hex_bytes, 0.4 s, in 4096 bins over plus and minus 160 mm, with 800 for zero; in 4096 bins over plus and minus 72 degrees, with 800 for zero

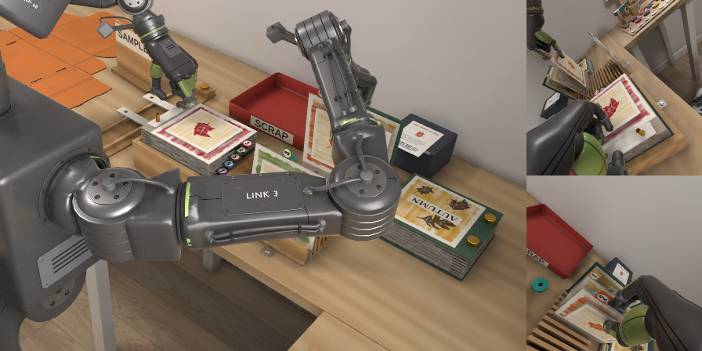R 187 641 1004, 7 100 -5, 63 0 78, 1, tips 15 37 124, 24 53 126, 7 54 125, -11 43 56, -22 42 51. L -136 729 1150, 1 100 0, -80 1 59, 19, tips 17 -23 107, 17 -70 108, 6 -43 74, -10 -40 66, -22 -39 60. Base. Camera 1632, 4 62 79, 100 -7 0

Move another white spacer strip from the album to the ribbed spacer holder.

80880580E811800806FFF8008008008008008008008008008008008008008008007FB80091B7F18007FFCE3800800800800800800800800800800800800800800800800800800
